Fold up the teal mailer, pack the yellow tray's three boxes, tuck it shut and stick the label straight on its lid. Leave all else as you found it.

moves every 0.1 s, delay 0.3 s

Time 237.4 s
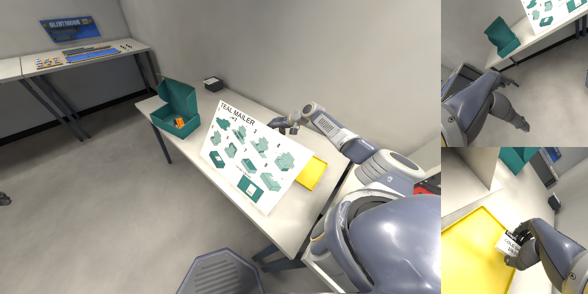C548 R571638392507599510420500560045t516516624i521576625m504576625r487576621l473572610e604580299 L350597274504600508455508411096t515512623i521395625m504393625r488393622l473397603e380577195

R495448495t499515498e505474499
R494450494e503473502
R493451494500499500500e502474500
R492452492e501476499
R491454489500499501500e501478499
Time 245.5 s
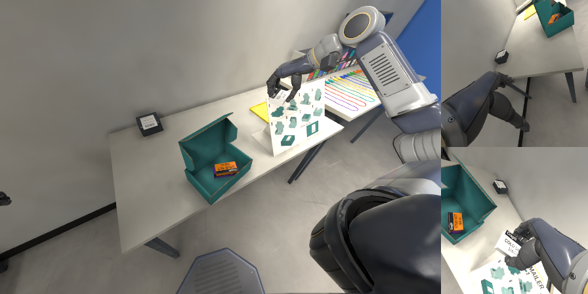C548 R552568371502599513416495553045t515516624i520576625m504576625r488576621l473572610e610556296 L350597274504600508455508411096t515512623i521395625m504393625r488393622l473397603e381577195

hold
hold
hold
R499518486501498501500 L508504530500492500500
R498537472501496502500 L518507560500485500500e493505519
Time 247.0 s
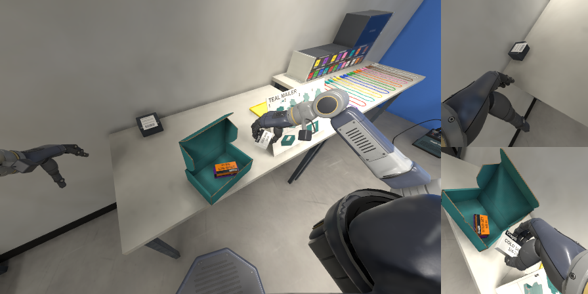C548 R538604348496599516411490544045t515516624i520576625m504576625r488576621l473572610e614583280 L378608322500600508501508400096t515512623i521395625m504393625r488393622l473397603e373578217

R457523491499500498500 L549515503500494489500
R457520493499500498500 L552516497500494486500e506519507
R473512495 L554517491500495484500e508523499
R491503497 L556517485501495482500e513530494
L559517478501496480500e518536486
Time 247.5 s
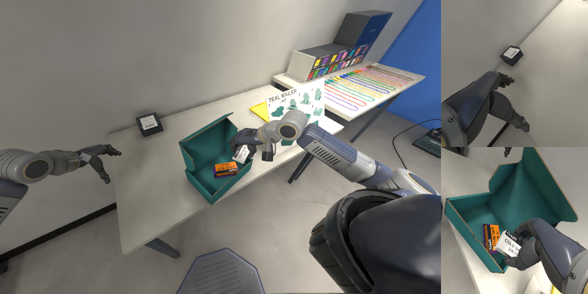C548 R518616343500599513411494544045t515516624i520576625m504576625r488576621l473572610e609586288 L401615327513599510514508401096t515512623i521395625m504393625r488393622l473397603e374583223

L561518472501497479500e525540478
L563521466501498478500e534542467
L562520464502500479500e538536461
L540510477502500487500
L513502492500500495500
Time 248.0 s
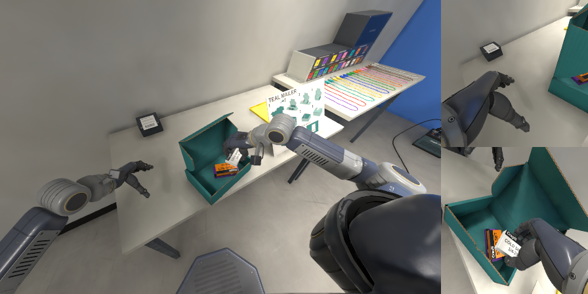C548 R514618343500599513411494544045t515516624i520576625m504576625r488576621l473572610e606587293 L435625317546588513523502403096t515512623i521395625m504393625r488393622l473397603e383600217

Ri501492499r499499500
hold
hold
L500500498
hold
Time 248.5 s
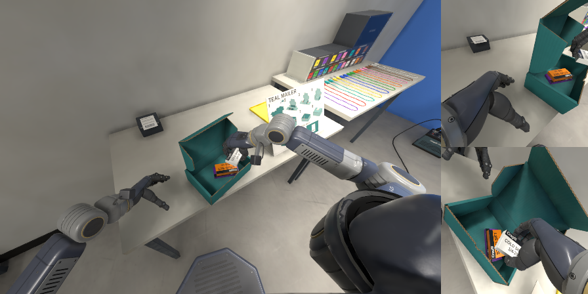C548 R514618343500599513411494544045t515516624i521576625m504576625r488576621l473572610e606587293 L449629309560579515524500403096t515512623i521395625m504393625r488393622l473397603e394610206

hold
hold
R485514503499500498500
R472530506498500496500
R476541505499499496500
R487542502499499498500e488516503
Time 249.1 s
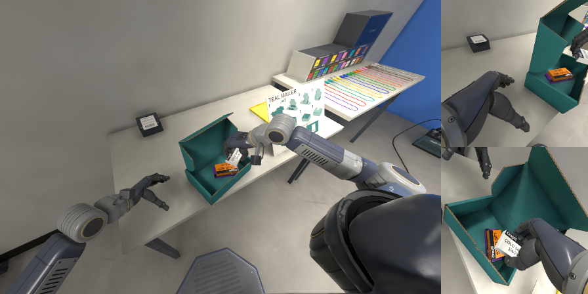C548 R514618343500599513411494544045t515516624i521576625m504576625r487576621l473572610e606587293 L449629309560579515524500403096t515512623i521395625m504393625r488393622l473397603e394610206

R496530499500500499500e495511498
R500516498
R501507499
R500503499
R500501499
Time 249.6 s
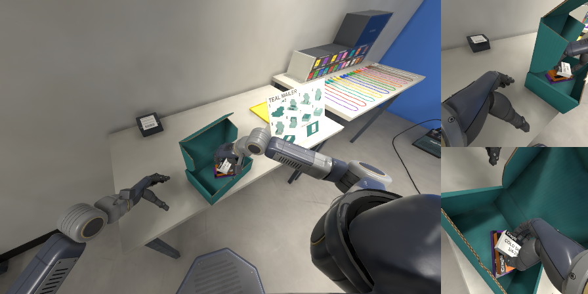C548 R505637345506599511410501544045t515516624i521576625m504576625r487576621l473572610e597593299 L449629309560579514524500403096t515512623i521395625m504393625r488393622l473397603e394610206

hold
hold
hold
Rt500507499i500496499m500497499r500499500
Rt500501500i500499500m500499500r500499500
Rt500499500i500502500m500502500r500502500l500502500
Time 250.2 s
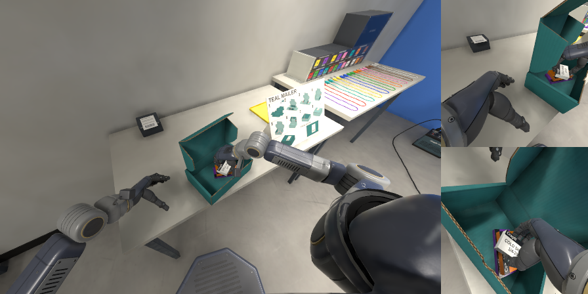C548 R505640345506599511410500544045t515516624i521576625m504576625r487576621l473572610e597595299 L449629309560579515524500403096t515512623i521395625m504393625r488393622l473397603e394610206

Rt500498500i500503500m500503500r500503500l500503500
Rt500497500i500504500m500504500r500505500l500505500
Rt500493500i500507500m500507500r500508500l500512500
Ri500507500m500507500r500507500l500509500
Rt500496500l500506500
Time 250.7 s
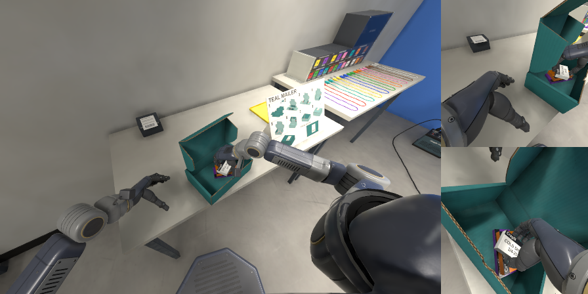C548 R505640345506599511410500544051t515513625i521579625m504579625r487579622l473575610e597595299 L449629309560579515524500403096t515512623i521395625m504393625r488393622l473397603e394610206

Rt500499500l500504499
hold
hold
Rl500501500
hold
Rt500501500
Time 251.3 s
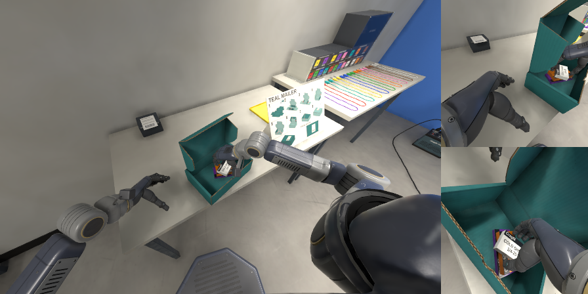C548 R505640345506599511410500544064t515507625i521586625m504586625r487586621l473588609e597595299 L449629309560579515524500403096t515512623i521395625m504393625r488393622l473397603e394610206

R501491499
R503476499500500501500
R506467497501500502500
R510465495501500503500
R515468490501500503500e515487490
R520471485502500503500e520489481
R518478486502500503500
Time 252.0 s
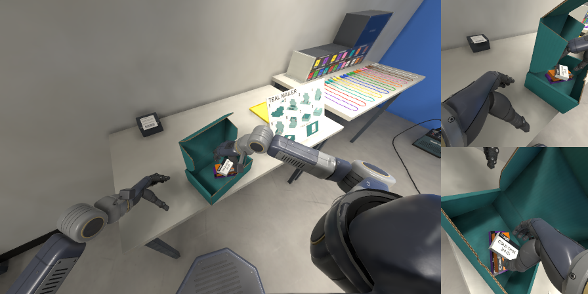C548 R506629344504599512410498544063t515508625i521586625m504586625r487586621l473588609e600590298 L449629309560579514524500403096t515512623i521395625m504393625r488393622l473397603e394610206

R509490492
hold
hold
hold
hold
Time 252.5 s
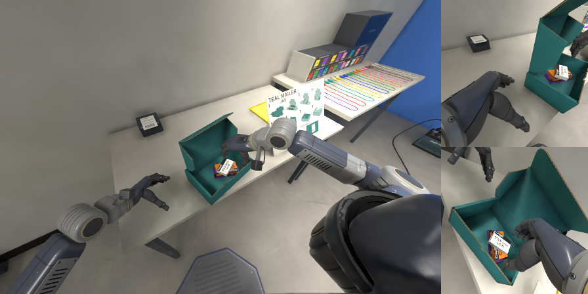C548 R513618339499599515410493544063t515508625i521586625m504586625r487586621l473588609e607588291 L449629309560579515524500403096t515512623i521395625m504393625r488393622l473397603e393610206

R495481490499510505500 L505504509
R488463482499519511500 L510510519
R486457482500520511500 L512512522
R486457485499517509500e492486521 L513512520
R487455488499511507500e489475527 L515511519
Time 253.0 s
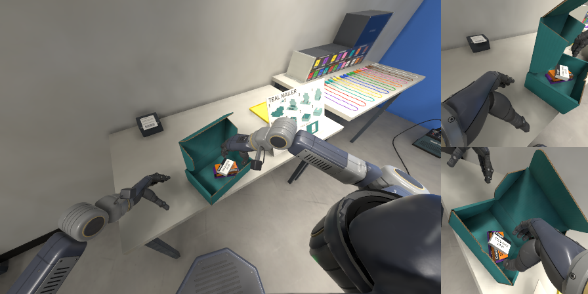C548 R512615338497599514413491549063t515508625i521586625m504586625r487586621l473588609e607588291 L449630311560579515524500403096t515512623i521395625m504393625r488393622l473397603e394611208

R488454491500506504500e488468529 L516511518
R490450496500503502500e487462528 L518510517
R490447501 L518509515
R487455504 L511505509
R483466506
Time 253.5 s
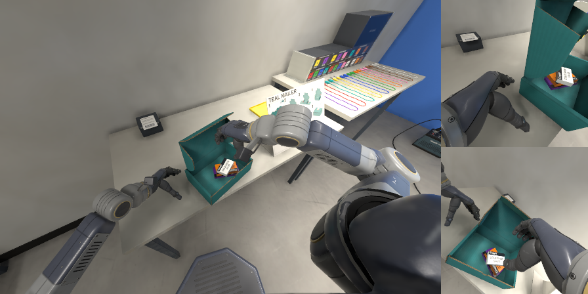C548 R505591331486598515432479570063t515508625i521586625m504586625r487586621l473588609e602578302 L457637322560579514524499403096t515512623i521395625m504393625r488393622l473397603e398618221

R473478511 L500499499
R462488516e466478523
R456495519e462481522
R456501521500500500500e463488519
R461514521
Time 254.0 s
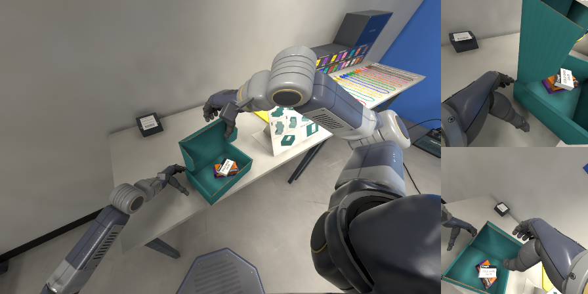C548 R493569335485598515432479571063t515508625i521586625m504586625r487586621l473588609e587558318 L462639327560579515524500403096t515512623i521395625m504393625r488393622l473397603e401621227

R469524519
R483519511
hold
R501501499
hold
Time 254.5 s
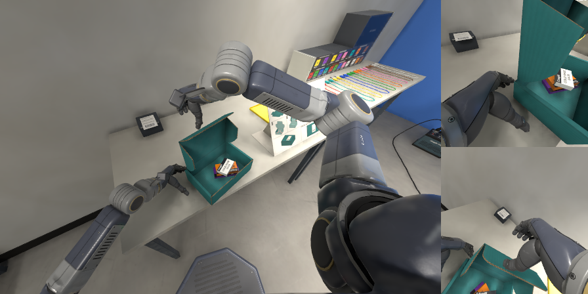C548 R474573345486598514432480571063t515508625i521586625m504586625r487586621l473588609e573556325 L462639327560579515524500403096t515512623i521395625m504393625r488393622l473397603e402621226

hold
hold
R500500500 L501500499
R501500500 L502500499
hold
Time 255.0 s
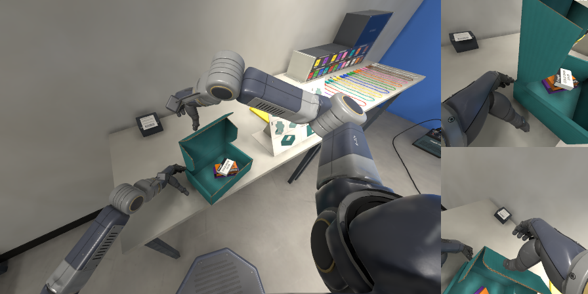C548 R472576346486598515432479571063t515508625i521586625m504586625r487586621l473588609e572557325 L462639327560579515524500403096t515512623i521395625m504393625r488393622l473397603e402621226

hold
R500500499
hold
R500501499 L502500499
R501504498 L507501498
R501507498 L511502498
R502508498 L512502498
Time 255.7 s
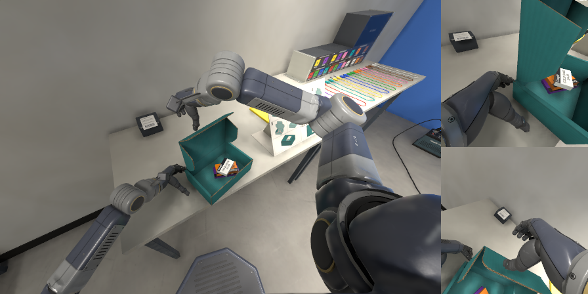C548 R472576346486598515432479571063t515508625i521586625m504586625r487586621l473588609e572558325 L462639327560579515524500403096t515512623i521395625m504393625r488393622l473397603e402621226

R504509496500499499500 L509501498
R508510491498499498500
R513512486496500496500
R517513482494501494500e509499497
R518515481493500493500t500499500e508498497
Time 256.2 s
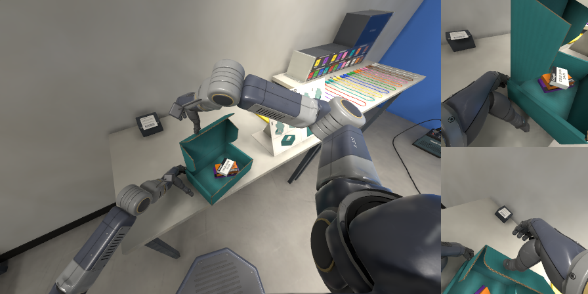C548 R474580345486598514431480570062t515508625i521586625m504586625r487586621l473588609e574561324 L467640326560579515524500403096t515512623i521395624m504393625r488393622l473397603e405623227

R516516483493500493500e506499498 Li500498499
R514517485493500493500
R512518486492500492500t500498500
R512520487493500493500t500497499
R512521487
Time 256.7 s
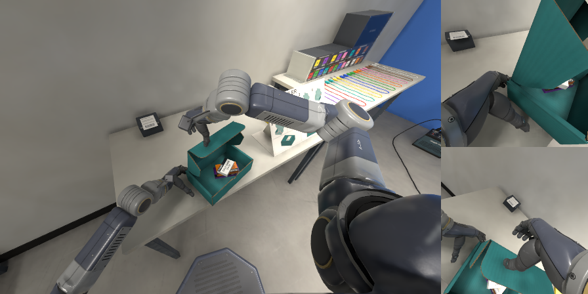C548 R482588337496600504431495572062t515509625i521586625m504586625r487586621l473588609e577560323 L467641326560579515524500403096t515512623i521395625m504393625r488393622l473397603e405624227

R513521486501500501500
R514521486504500504500t501499500
R513521487507500507500e526520483
R511521489509500508500t501501501
R509521490511500510500t501502501
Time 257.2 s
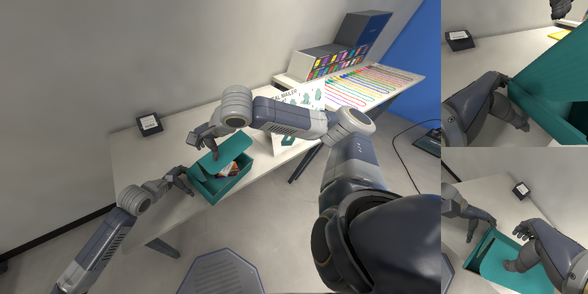C548 R489599330505600496431506572065t514506624i521586625m504586625r487586621l473588609e581565321 L467640326560579515524500403096t515512623i521397625m504393625r488393622l473397603e405623227

R507522492513500513500t500504501 Li501496498
R504515494511500511500t500506501 Li501495498
R501506497506500506500t500508501
R499502500t501508500 Li501495498
Rt502508500
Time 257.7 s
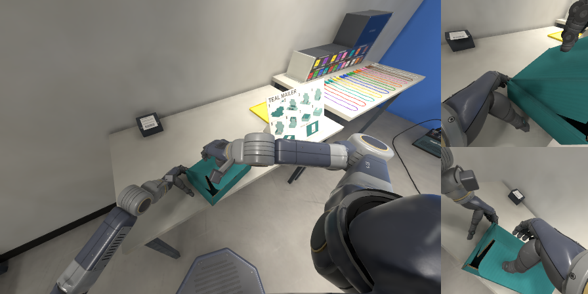C548 R494610325488598513432482571068t515503624i521586625m504586625r487586621l473588609e595580309 L467641326560579515524500403096t515512623i521397625m504393625r488393622l473397603e405624227

Rt502508500
hold
Rt502507500
R499500501499500499500t502507500
R498502503494500494500
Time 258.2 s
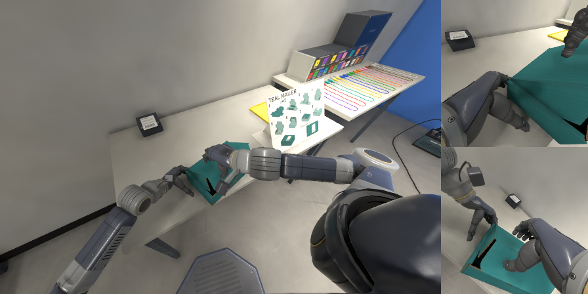C548 R494612324483597518433476570064t514507624i521586625m504586625r487586621l473588609e598584304 L467641326560579515524500403096t515512623i521394624m504393625r488393622l473397603e405624227

R497504504488500488500
R496504504488500487500
R496504503490500490500 Li500498499
R496505503493500494500e486489512
R496507504497500497500
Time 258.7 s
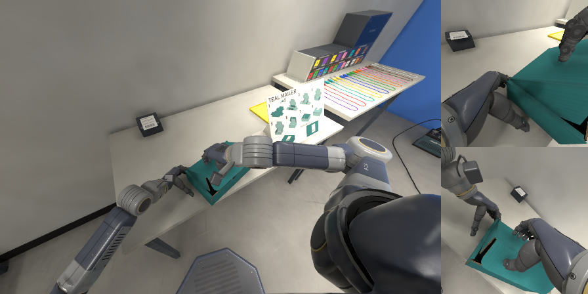C548 R494613324495600506430492571062t515509624i521586625m504586625r487586621l473588609e594580310 L467641326560579515524500403096t515512623i521394624m504393625r488393622l473397603e405624227

R496509504502500501500
R497509502504500504500
R499506501503500503500 Li501498499
Rt502509501
Rt502510501 Li501499499
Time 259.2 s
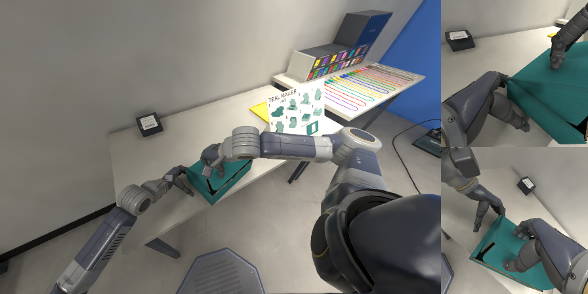C548 R493617325501600499430502571065t515506624i521586625m504586625r487586621l473588609e588576315 L467640326560579515524500403096t515512623i521394624m504393625r488393622l473397603e405623227

hold
Rt501506500i500499500r500497500l500497500 Li501498499
R498502501499500499500t501509500i500496500m500498500r500495500l500494500
R498506501497500497500t501514500i499493500m500496500
R499508501497500497500t502520499i499492500m500495500 Li502497498
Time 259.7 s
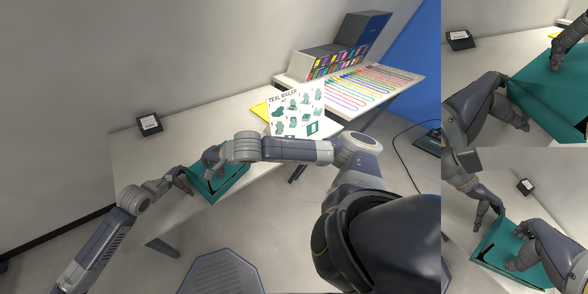C548 R493618325500600500430500571065t515506625i521586625m504586625r487586621l473588609e589578314 L467640326560579515524500403096t515512623i521394624m504393625r488393622l473397603e405623227

R500509500t502519499
R501510499502500502500t501517499i500495500m501498500 Li502497498
R502511498504500504500t501514500i500497500
R502509499503500503500t501511500i500499500m501500501
Rt501509500
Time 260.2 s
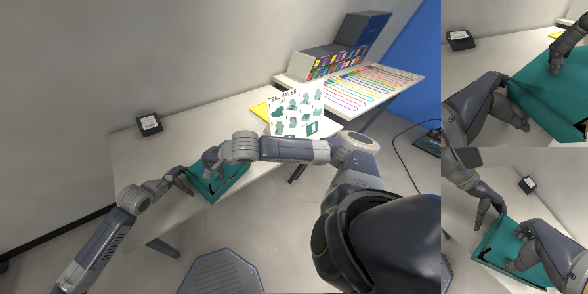C548 R493620325501600499430502571063t514505625i521582625m503584625r487581622l473582609e588578315 L466640326560579515524500403096t515512623i521393624m504393625r488393622l473397603e405624227

Rt501508500i500501500
R499503501 Li502497498
Ri500499500
R501504498500500500500i500500501m500501501l500501500
R504507492501499502500t500506500i500502500m500502501r500503500l500501501
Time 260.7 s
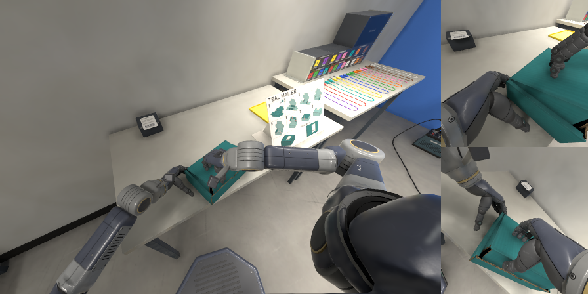C548 R493622325496600504430495571065t515503624i521582625m504584625r487581622l473582609e592582311 L466640326560579515524500403096t515512623i521393624m504393625r488393622l473397603e405624227

R506509488501499501500t500503500i500504500m500503501r500506500l500506500
R506511488499499499500t501500500i500504499m501502500r500507500l500507500 L502499499501500501500
R505512491496500497500i500503500e501498500
R504514495495500495500t500499500 L499500499i499499500
R503512497496500495500l500501500 Li499500500
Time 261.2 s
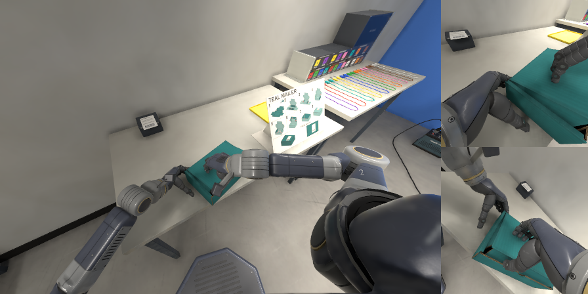C548 R495625321494600506429492570066t515507624i521586626m503589625r487585622l473587609e595585307 L467640326560579515524500403096t515512623i522393624m504393625r488393622l473397603e405624227

R502506499m500497500
R501502499
hold
Ri500499500m500497501
R500502499499500499500
